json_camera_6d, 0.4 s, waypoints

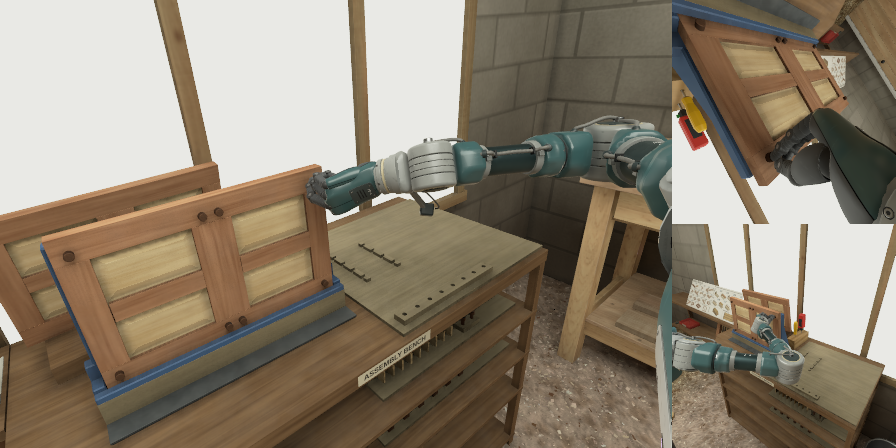R -33 -78 738, -62 -37 70, -67 71 -22, 0, tips 13 42 124, 23 47 124, 6 52 125, -10 41 60, -21 41 54. Base. Camera 567, -8 -90 -43
{"arm": {"position": [-0.033, -0.078, 0.738], "rotation": [0.410, 0.604, 0.683, -0.671, 0.707, -0.224], "gripper": 0.000, "thumb": [0.013, 0.042, 0.124], "index": [0.023, 0.047, 0.124], "middle": [0.006, 0.052, 0.125], "ring": [-0.010, 0.041, 0.060], "little": [-0.021, 0.041, 0.054]}, "base": [0.000, 0.000, 0.000]}

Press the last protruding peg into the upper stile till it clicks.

{"arm": {"position": [-0.027, -0.077, 0.731], "rotation": [0.413, 0.602, 0.684, -0.673, 0.707, -0.217], "gripper": 0.000, "thumb": [0.014, 0.044, 0.123], "index": [0.024, 0.049, 0.125], "middle": [0.005, 0.052, 0.125], "ring": [-0.010, 0.041, 0.060], "little": [-0.021, 0.041, 0.055]}, "base": [0.001, 0.000, 0.000]}
